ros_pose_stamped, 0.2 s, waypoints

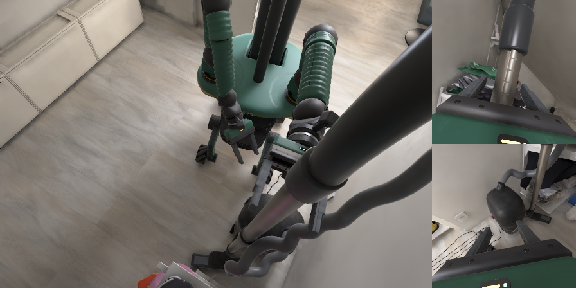R 406 55 566, 41 53 -74, 77 -63 -3, 66. L 758 120 1098, 97 -11 20, -11 -99 0, 88. Base. Camera 883 28 1514, -45 -11 -88, -30 95 4
right_pose: {position: {x: 0.4063, y: 0.0552, z: 0.5662}, orientation: {x: -0.846, y: -0.395, z: -0.318, w: 0.165}}
right_gripper: {position: 0.0659}
left_pose: {position: {x: 0.7575, y: 0.1202, z: 1.0984}, orientation: {x: 0.632, y: -0.036, z: 0.773, w: 0.040}}
left_gripper: {position: 0.0880}
base: {forward: 0.0000, left: 0.0000, turn_left: 0.000}

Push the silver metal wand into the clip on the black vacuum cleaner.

right_pose: {position: {x: 0.4041, y: 0.0555, z: 0.5681}, orientation: {x: -0.845, y: -0.395, z: -0.320, w: 0.163}}
left_pose: {position: {x: 0.7533, y: 0.1213, z: 1.1017}, orientation: {x: 0.630, y: -0.035, z: 0.775, w: 0.041}}
base: {forward: -0.0389, left: 0.0047, turn_left: 0.000}
